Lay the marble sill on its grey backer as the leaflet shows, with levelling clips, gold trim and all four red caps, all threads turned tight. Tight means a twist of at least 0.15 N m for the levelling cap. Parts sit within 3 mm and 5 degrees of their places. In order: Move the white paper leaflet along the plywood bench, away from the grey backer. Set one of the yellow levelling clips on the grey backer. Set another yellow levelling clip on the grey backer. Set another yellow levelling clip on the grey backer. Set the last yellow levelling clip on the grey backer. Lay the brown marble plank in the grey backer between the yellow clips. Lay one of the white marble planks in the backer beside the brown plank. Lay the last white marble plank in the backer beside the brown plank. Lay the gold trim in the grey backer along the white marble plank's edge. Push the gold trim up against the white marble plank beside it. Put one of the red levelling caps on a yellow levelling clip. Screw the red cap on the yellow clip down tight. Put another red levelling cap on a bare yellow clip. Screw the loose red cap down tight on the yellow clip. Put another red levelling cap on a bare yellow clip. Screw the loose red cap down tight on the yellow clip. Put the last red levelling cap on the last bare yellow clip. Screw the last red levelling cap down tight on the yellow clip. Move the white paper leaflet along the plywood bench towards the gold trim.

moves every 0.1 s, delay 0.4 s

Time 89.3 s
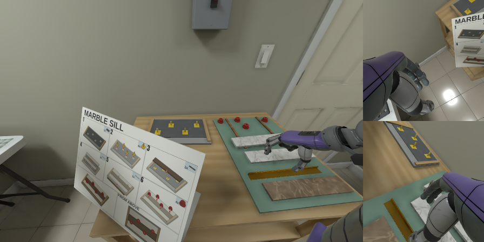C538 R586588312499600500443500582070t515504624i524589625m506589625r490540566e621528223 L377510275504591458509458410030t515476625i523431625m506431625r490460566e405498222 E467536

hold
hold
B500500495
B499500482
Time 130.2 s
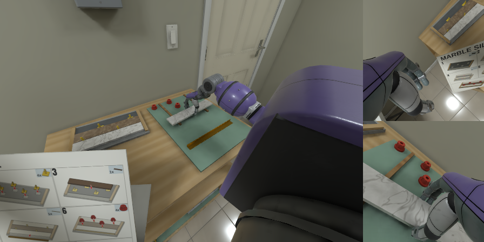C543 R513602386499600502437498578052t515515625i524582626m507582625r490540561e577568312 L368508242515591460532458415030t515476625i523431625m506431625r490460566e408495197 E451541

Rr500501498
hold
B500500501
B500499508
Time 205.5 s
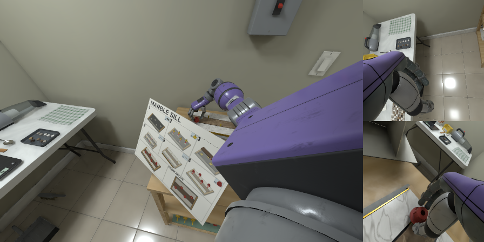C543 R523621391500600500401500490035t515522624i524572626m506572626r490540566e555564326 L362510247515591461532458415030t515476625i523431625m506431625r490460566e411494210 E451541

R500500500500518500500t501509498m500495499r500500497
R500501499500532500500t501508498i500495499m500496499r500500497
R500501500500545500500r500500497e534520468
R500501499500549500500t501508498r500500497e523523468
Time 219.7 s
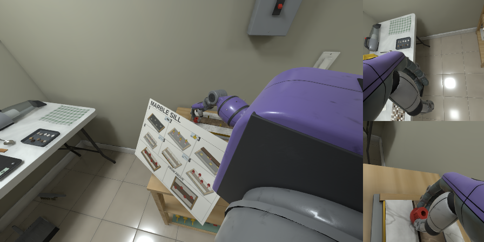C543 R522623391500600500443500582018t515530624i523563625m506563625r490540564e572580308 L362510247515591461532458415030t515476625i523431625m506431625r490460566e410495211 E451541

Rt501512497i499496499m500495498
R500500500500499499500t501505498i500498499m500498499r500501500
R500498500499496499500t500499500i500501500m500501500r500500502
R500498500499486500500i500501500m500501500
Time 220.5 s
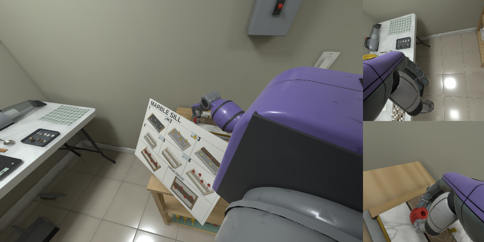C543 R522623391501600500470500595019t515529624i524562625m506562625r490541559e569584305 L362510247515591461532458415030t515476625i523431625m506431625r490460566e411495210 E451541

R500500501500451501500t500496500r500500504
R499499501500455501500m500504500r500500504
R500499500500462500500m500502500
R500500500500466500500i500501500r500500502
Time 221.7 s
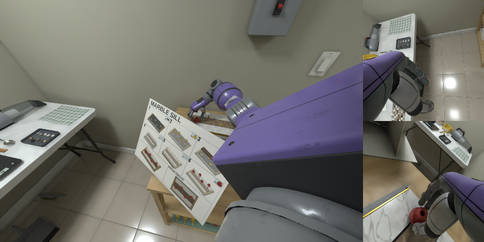C543 R522622391500600499401500490035t515522624i524572625m506572625r490540566e553564327 L362510247515591461532458415030t515476625i523431625m506431625r490460566e410495210 E451541

R500501499500504500500t500511500i500490500m500489500
R501500500500507500500t500502500i500498500m500499500
R501501501501512500500t501504499i500499500m500499499r500500499
R500501500500518500500t501508497i499499499m500498498r500500497
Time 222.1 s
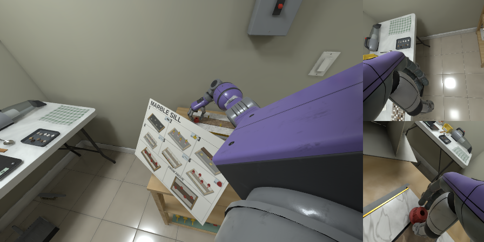C543 R522622391500600500401500490035t515522624i524572625m506572625r490540566e554564326 L362510247515591461532458415030t515476625i523431625m506431625r490460566e411495210 E451541

R500501500500531500500t501511497i499495499m500494498
R500501500500543500500t501506499i500497500m500496500r500500497
R499501499501548501500t501506499m500498500r500500497e527521469
R499501499501550501500t501508498i500496499m500497499e511527471
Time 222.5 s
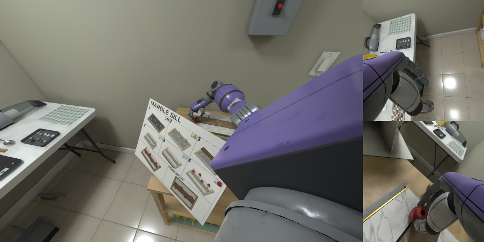C543 R522623391501600501400501501022t515529624i524566625m506566625r490540566e558567323 L362510247515591461532458415030t515476625i523431625m506431625r490460566e411495210 E451541

R499501500500553501500t502511497i499496499m500497499r500500497
R499501500500552501500t503512497i499495499m500496499e488525483
R499500501501536500500t503513497r500501497
R499500501501515500500i499494498m500495498
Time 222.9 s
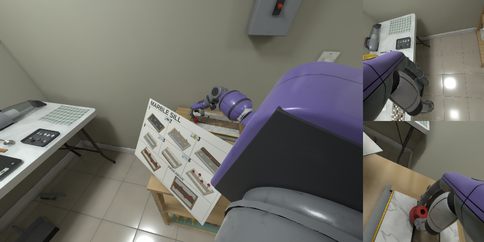C543 R522623391501600500416501554018t514531624i524565625m506563624r490540562e571575313 L362510247515591461532458415030t515476625i523431625m506431625r490460566e410495210 E451541

Rr500501498
Rr500501498
Rt502512497i500496499m500496499
R499499501499499499500t501505499i500498500m500499500r500500501
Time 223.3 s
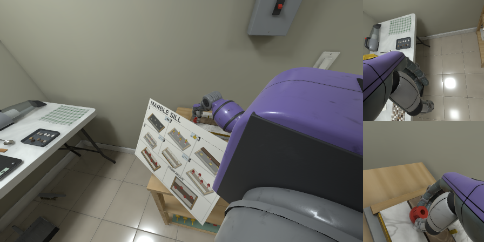C543 R523623391500600500470500595017t514531624i523564625m506562625r490541559e569584305 L362510247515591461532458415030t515476625i523431625m506431625r490460566e410495210 E451541

R499498501499496499500t500499500i500501500m500501500
R499498501499484500500
R499499500499471500500t500499500i500502500m500502500
R500500500499461500500t500499500i500503500m500503500
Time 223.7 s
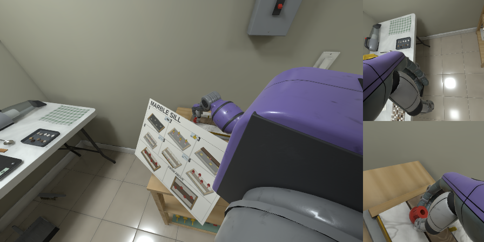C543 R523623391500600501472499596017t514531624i524564625m507562625r490542556e569585304 L362510247515591461532458415030t515476625i523431625m506431625r490460566e410495210 E451541

R500501500499455500500t500495500i500505500m500505500e500481518
R500500501500453501500t500494500i500505500m500507500r500499504
R500500501500452501500t501495500r500499505
R500499501500455501500t501497500i500502500r500499506
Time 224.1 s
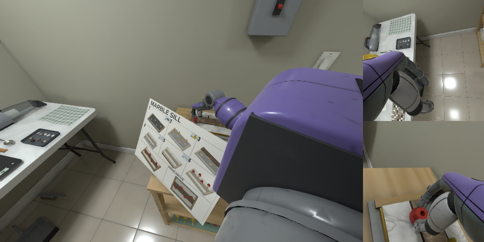C543 R522622391501600500451501587020t514529624i524565625m506563625r490542558e571581307 L362510247515591461532458415030t515476625i523431625m506431625r490460566e410495210 E451541

R500499500500461500500r500499504
R500499500500467500500r500500503
R500500499500480500500
hold
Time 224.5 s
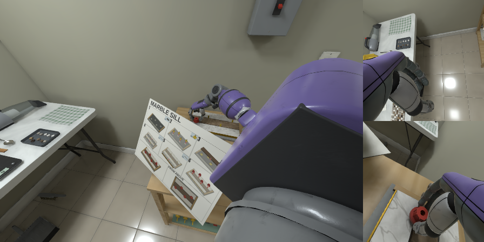C543 R522623391501600500404501528033t515523624i524571625m506571625r490541562e567573316 L362510247515591461532458415030t515476625i523431625m506431625r490460566e410495210 E451541

R501500500
hold
hold
R500502500t500503500i500498500m500498500
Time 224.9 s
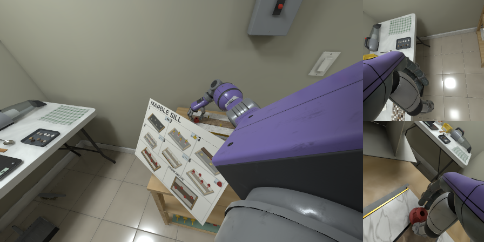C543 R522623391500600500401500490034t515522624i524571625m506572625r490540565e554564326 L362510247515591461532458415030t515476625i523431625m506431625r490460566e411495210 E451541

R500502500500502500500t500509500i500492500m500492500
R500502500500504500500t500503500i500497501m500497501
R500501500500507500500t500505499i500498500m500498500r500500499
R500501500500512500500t500501500i500498500m500499500r500500501
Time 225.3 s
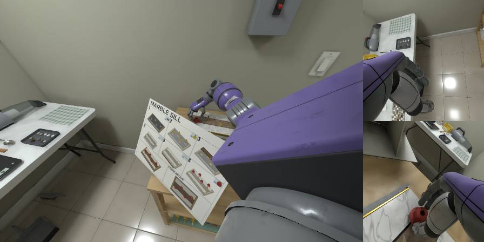C543 R522622391500600500401500490034t515522624i524571625m506571625r490540566e554564326 L362510247515591461532458415030t515476625i523431625m506431625r490460566e410495210 E451541

R501501500500519500500t500503500i500494500m500495500
R501500500501531500500t500503500i500495500r500500501
R500501500501542500500t500501500i500499500m500499500
R500501499500548500500t501507498i499498499m499497498r500500499e526522469
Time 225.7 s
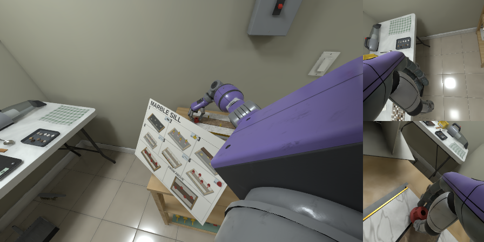C543 R522623391501600500400501498023t515528624i524567625m507567625r490541565e556566325 L362510247515591461532458415030t515476625i523431625m506431625r490460566e410495210 E451541

R500501499500551501500t502512496i499496498m499495497r500500497e510528470
R500501500500554500500t502514496i499495498m499493497
R500501501501553500500m500492497r500500497e489525483
R500500501501535500500i499493498m500491497r500500497
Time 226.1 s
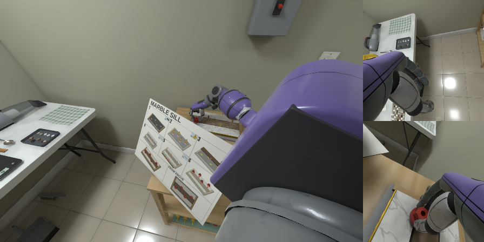C543 R522623391501600500408501538021t515528625i524563626m507565626r490540566e569572316 L362510247515591461532458415030t515476625i523431625m506431625r490460566e410495210 E451541

R500500501501515500500r500500497
R500500501r500500497
hold
Rt501511497i499495499m500493497r500500498
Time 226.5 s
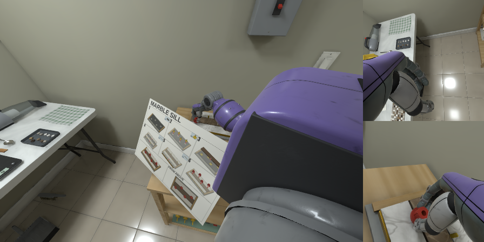C543 R522623391500600500460500591019t515530624i523563625m506566625r490541563e570583306 L362510247515591461532458415030t515476625i523431625m506431625r490460566e410495210 E451541

R500499500499499500500t500505499i500498500m500497499r500501500
R500497500499496500500t500499500i500501500m500501500r500500501
R500497500499485500500m500501500
R500499500500471500500t500498500i500502500m500502500
R501500500500460500500t500498500i500503500m500503500
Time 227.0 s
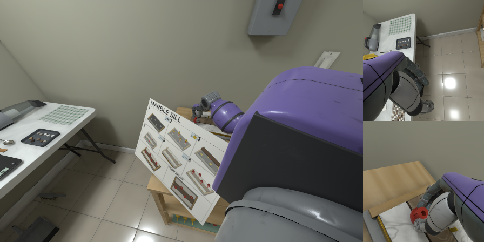C543 R522623391500600501472500596019t515530624i524563625m506566626r490541559e568585304 L362510247515591461532458415030t515476625i523431625m506431625r490460566e411495210 E451541

R501501500499455500500t500496500i500506500m500505500r500500501e501480518
R500500500499453501500t500495500i500506500r500500503
R499500500500452501500i500505500r500500504
R500499501500456501500r500500504
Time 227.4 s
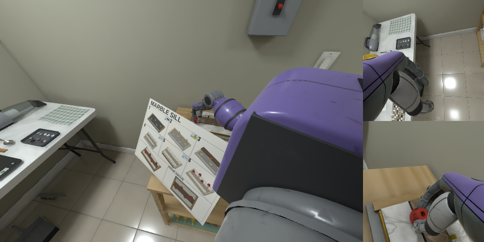C543 R522622391500600500451500587022t515528624i524564625m506567626r490541560e571581307 L362510247515591461532458415030t515476625i523431625m506431625r490460566e411495210 E451541

R500500500500460500500
R501500500500466500500t500499500r500500502
R500499500500480500500
R500499500
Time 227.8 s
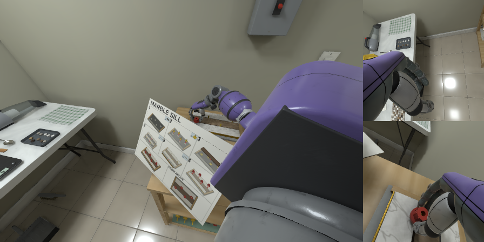C543 R522623391501600499407501537033t515523624i524570625m506572626r490540563e567573316 L362510247515591461532458415030t515476625i523431625m506431625r490460566e410495210 E451541

hold
hold
R500501500501501500500t500503500i500497500m500496499
R501502500501502500500t500508500i500492500m500490499
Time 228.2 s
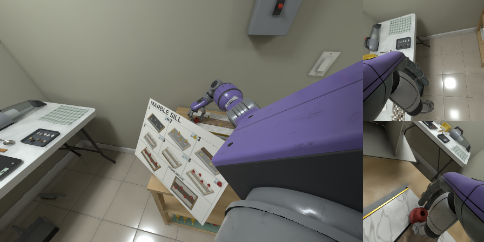C543 R522622391500600499400500490034t515522624i524571625m506572626r490540566e554564326 L362510247515591461532458415030t515476625i523431625m506431625r490460566e411495210 E451541

R501501501501504500500t500501500i500499500m500499499
R501500501501507500500t500506499i500498499m500498499r500500499
R501500500500512500500t501510498i499496499m500495499r500500497
R500501500500519500500t501514497i499493499m500492499
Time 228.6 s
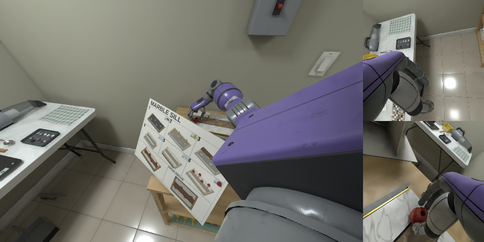C543 R522623391500600499400500490034t515522624i524571625m506572626r490540566e554564326 L362510247515591461532458415030t515476625i523431625m506431625r490460566e410495210 E451541

R500501500500532500500r500500497
R500501500500544500500t501510497i500494498m500495498r500500497e534521469
R499501499500551501500t501511497e525525467
R499501500501551501500i499494499m499495498r500500497e510527470
